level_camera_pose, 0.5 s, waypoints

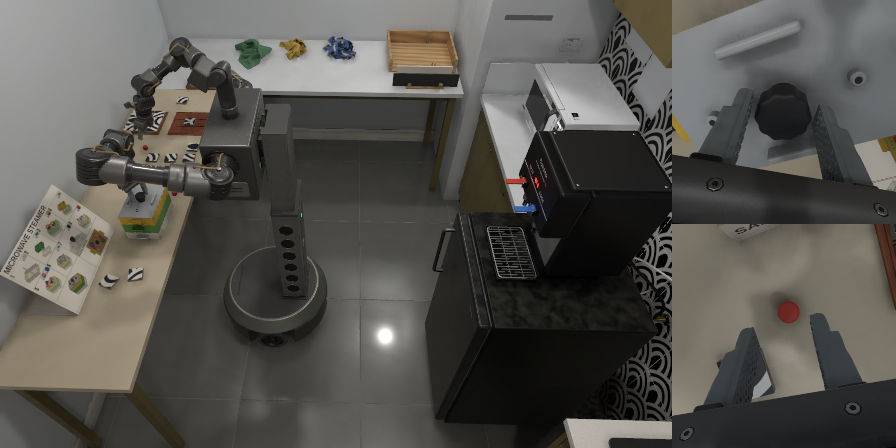R -943 1427 1813, -34 94 4, 14 0 99, 40. L -801 1358 1328, -1 100 0, -56 0 -83, 47. Base. Camera 1522, 0 76 65, 100 0 0
R264857703466594504514500599040 L300839582499600500444500417047 B500500500

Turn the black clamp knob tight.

L300839582500600500453500412035
